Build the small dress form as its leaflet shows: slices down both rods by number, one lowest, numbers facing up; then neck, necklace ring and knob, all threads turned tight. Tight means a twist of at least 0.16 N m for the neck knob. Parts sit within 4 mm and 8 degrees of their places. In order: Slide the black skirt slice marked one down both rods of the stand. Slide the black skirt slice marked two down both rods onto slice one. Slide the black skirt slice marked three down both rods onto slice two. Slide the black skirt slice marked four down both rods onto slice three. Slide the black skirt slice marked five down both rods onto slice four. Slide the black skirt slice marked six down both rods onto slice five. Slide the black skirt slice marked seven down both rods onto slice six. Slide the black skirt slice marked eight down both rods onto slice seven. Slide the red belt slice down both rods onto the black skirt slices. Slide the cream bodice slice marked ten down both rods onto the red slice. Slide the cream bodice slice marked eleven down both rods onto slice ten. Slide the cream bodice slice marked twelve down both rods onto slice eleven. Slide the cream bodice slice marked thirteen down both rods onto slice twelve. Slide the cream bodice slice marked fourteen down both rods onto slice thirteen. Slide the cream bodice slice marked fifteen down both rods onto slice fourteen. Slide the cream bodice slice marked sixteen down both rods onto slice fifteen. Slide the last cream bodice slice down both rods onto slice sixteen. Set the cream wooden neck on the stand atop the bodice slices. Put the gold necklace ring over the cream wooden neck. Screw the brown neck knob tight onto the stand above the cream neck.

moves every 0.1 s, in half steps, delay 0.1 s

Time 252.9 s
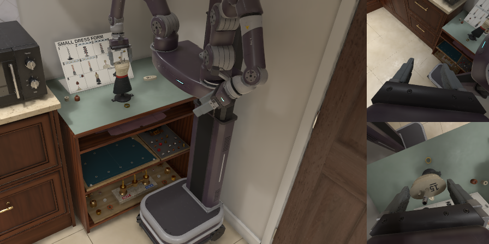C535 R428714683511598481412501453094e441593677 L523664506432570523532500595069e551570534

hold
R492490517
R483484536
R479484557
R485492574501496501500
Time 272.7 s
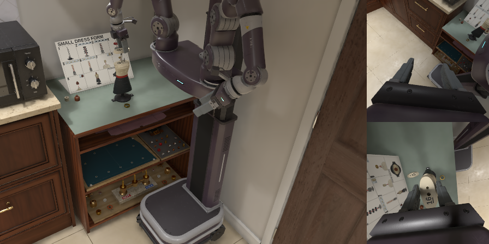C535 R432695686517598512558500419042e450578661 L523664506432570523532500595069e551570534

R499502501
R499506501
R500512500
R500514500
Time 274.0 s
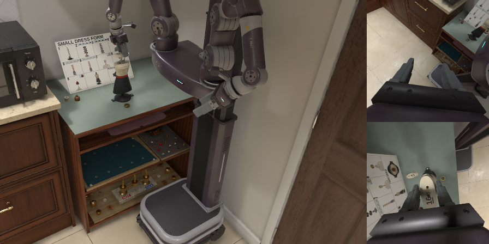C535 R431703686518598512558499419042e445584664 L523664505432570523532500595069e551570534

R501538501
R503526500
R503512500500500500517
R501504501
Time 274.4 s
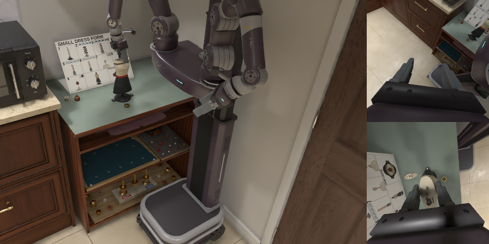C535 R431710686518598512558499419042e442589666 L523664506432570523532500595069e551570534

R500500500
hold
hold
hold
R497478497
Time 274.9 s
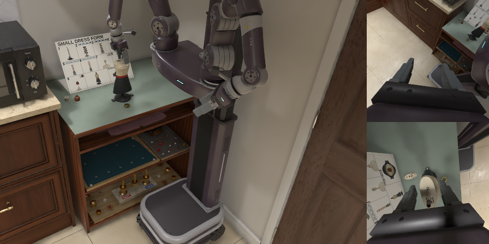C535 R431711686518598512558499419059e441590666 L523664506432570523532500595069e551570534

R491458495
R481448488501506501500
R473450482501516501500
R460468487500526500500
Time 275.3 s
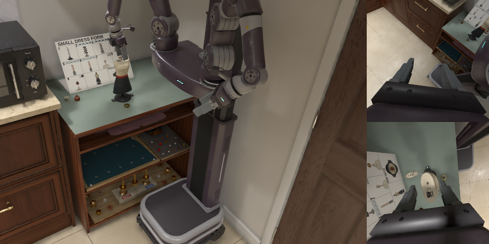C535 R429704685518598512557500418059e444585663 L523664506432570523532500595069e551570534

R450488497499534501500
R448506514499538501500
R451514531500538503500
R457520542500538503500
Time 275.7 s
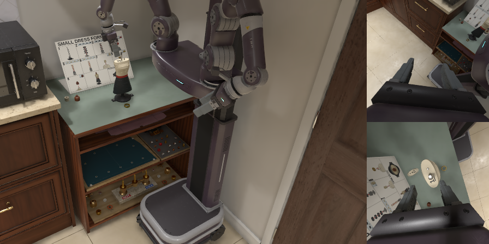C535 R419700684519598508537500407059e441585663 L523664505432570523532500595069e551570534

R462524546500538503500
R472534548500538503500
R482544546501538501500
R496558543501538501500
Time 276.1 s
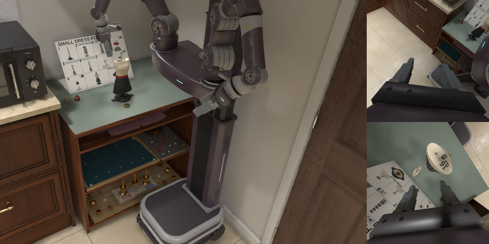C535 R411706694520598501509500400059e435594671 L523664506432570523532500595069e551570534

R507568539501538501500
R514574535500536500500
R518578533500536500500
R525582532501538499500
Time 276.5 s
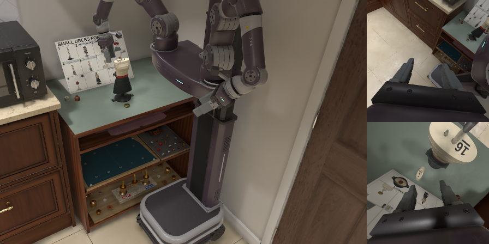C535 R411720702520598495481499402059e432608680 L523664506432570523532500595069e551570534

R529586530501538499500
R528590526501538501500
R526592522501536501500
R522570515503524500500
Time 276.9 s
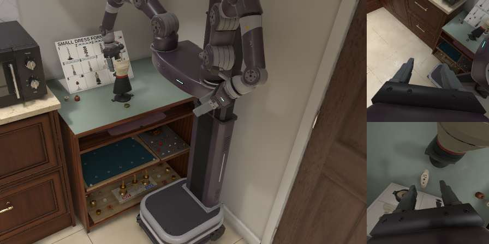C535 R416738709519598489454499411059e433624689 L523664506432570523532500595069e551570534

R514546505503514500500
R510546498501508501500
R510554495501508501500
R508538497
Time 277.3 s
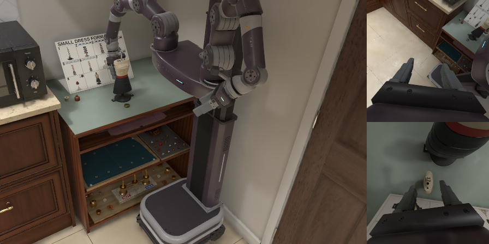C535 R420751711517598487442499418059e434636693 L523664506432570523532500595069e551570534

hold
hold
hold
hold
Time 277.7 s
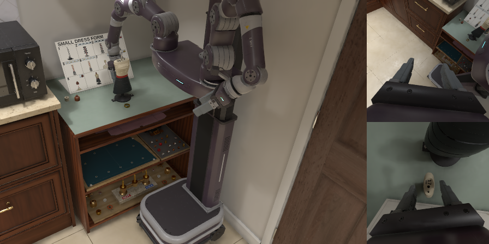C535 R420757711517598487440500420059e435640693 L523664506432570523532500595069e551570534

hold
hold
R500498497
hold
hold
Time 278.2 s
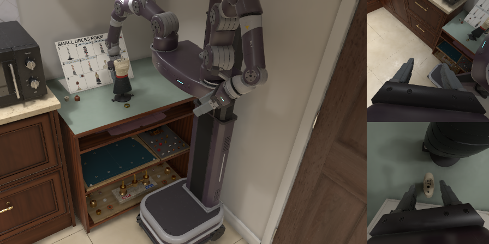C535 R420756711517598487441500420059e434640693 L523664506432570523532500595069e551570534

hold
R503516497
R504534496
R504544496
R503542497
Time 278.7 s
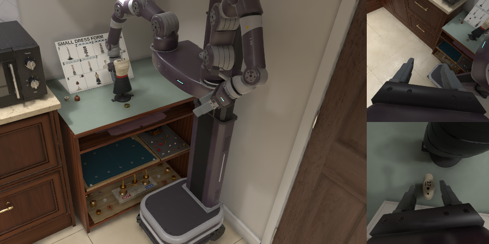C535 R421760710517598487441500420059e434644693 L523664506432570523532500595069e551570534

R503532497501500501500
R501520499
R501510499
hold
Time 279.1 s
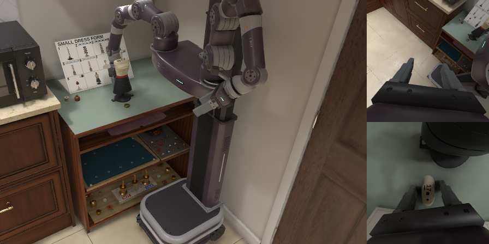C535 R421768710517598487440500420059e435651693 L523664506432570523532500595069e551570534

hold
R500498500500500500460
R500498500500500500460
R501498499500500500460
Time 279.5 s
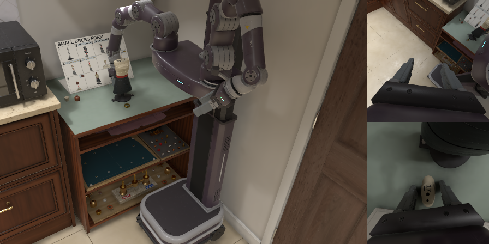C535 R421768710517598488441500420044e435651693 L523664506432570523532500595069e551570534

R501500499500500500490
R501500499500500500490
R501500499500500500490
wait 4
R501480499
R500458500500502500500
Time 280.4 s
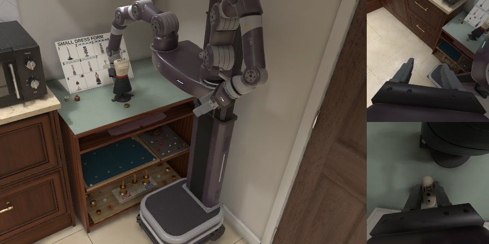C535 R421768710517598488441500420035e435651693 L523664506432570523532500595069e551570534

R497436509499510499500
R496424516497520497500
R496418516497528497500
R499420510497534497500
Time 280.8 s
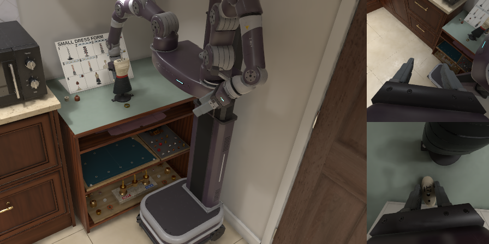C535 R420756712516598486435500424035e435640694 L523664506432570523532500595069e551570534

R501424501496536499500
R503428494497536497500
R504432490499538499500
R505436486499538499500
